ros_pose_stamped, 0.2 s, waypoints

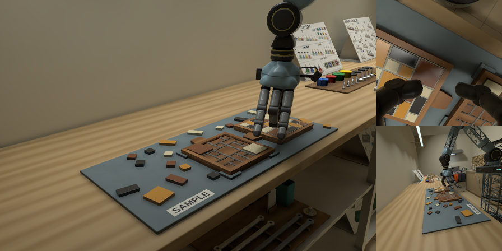R 615 -106 61, 0 5 -100, -13 99 5, 47, tips 0 -36 158, 30 121 160, 0 34 160, -30 119 162. Camera 378 738 376, 50 -79 -35, -85 -52 -3
pose: {position: {x: 0.6153, y: -0.1058, z: 0.0614}, orientation: {x: -0.066, y: 0.998, z: 0.024, w: 0.001}}
gripper: {position: 0.0466}
thumb: {thumb_x: 0.0000, thumb_y: -0.0362, thumb_z: 0.1579}
index: {index_x: 0.0303, index_y: 0.1214, index_z: 0.1600}
middle: {middle_x: 0.0000, middle_y: 0.0337, middle_z: 0.1604}
ring: {ring_x: -0.0303, ring_y: 0.1192, ring_z: 0.1618}

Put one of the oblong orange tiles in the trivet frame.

pose: {position: {x: 0.6047, y: -0.1557, z: 0.0612}, orientation: {x: -0.148, y: 0.989, z: 0.029, w: -0.004}}
gripper: {position: 0.0470}
thumb: {thumb_x: 0.0000, thumb_y: -0.0371, thumb_z: 0.1579}
index: {index_x: 0.0303, index_y: 0.1247, index_z: 0.1567}
middle: {middle_x: 0.0000, middle_y: 0.0334, middle_z: 0.1603}
ring: {ring_x: -0.0303, ring_y: 0.1239, ring_z: 0.1573}
